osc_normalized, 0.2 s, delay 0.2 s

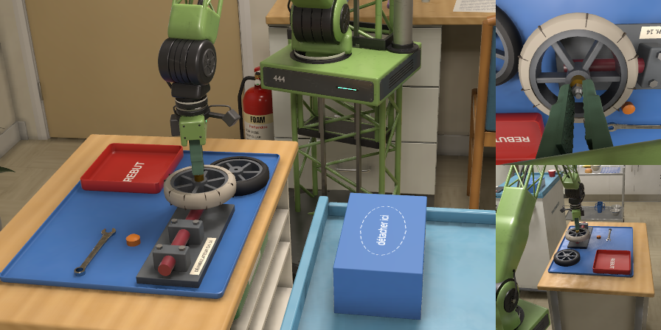R 825 105 850, 0 0 -100, 85 53 0, 12. Base. Camera 2039 1010 1600, -75 -49 -44, -52 85 -6

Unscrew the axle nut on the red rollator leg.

[0.000, 0.000, 0.000, 0.000, 0.000, 0.493, 0.82, 0.000, 0.000, 0.000]
